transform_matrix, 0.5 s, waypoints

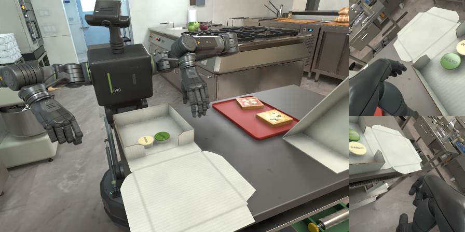R 572 -222 940, 7 1 -100, 80 60 6, 27, tips 16 18 106, 16 76 107, 6 44 74, -10 40 66, -22 39 60. L 509 179 945, 0 -1 -100, -100 6 0, 96, tips 15 13 123, 21 -105 124, 3 -106 125, -13 -107 122, -28 -103 103. Base. Camera 1168 -99 1279, -85 28 -46, 34 94 -6
right matrix: -0.602 0.796 0.067 0.572 0.798 0.603 0.008 -0.222 -0.034 0.058 -0.998 0.940; gripper: 0.027; thumb: 0.016 0.018 0.106; index: 0.016 0.076 0.107; middle: 0.006 0.044 0.074; ring: -0.010 0.040 0.066; little: -0.022 0.039 0.060
left matrix: -0.059 -0.998 0.002 0.509 -0.998 0.059 -0.007 0.179 0.007 -0.002 -1.000 0.945; gripper: 0.096; thumb: 0.015 0.013 0.123; index: 0.021 -0.105 0.124; middle: 0.003 -0.106 0.125; ring: -0.013 -0.107 0.122; little: -0.028 -0.103 0.103
base: 0.000 0.000 0.000

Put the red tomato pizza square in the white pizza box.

right matrix: -0.602 0.796 0.067 0.571 0.798 0.603 0.008 -0.222 -0.034 0.058 -0.998 0.940; gripper: 0.028; thumb: 0.017 0.017 0.106; middle: 0.006 0.044 0.075; little: -0.021 0.039 0.060
left matrix: -0.200 -0.980 -0.005 0.460 -0.980 0.200 -0.001 0.375 0.002 0.005 -1.000 0.941; thumb: 0.015 0.013 0.122; index: 0.021 -0.106 0.124; middle: 0.004 -0.106 0.125; ring: -0.012 -0.107 0.122; little: -0.028 -0.104 0.102
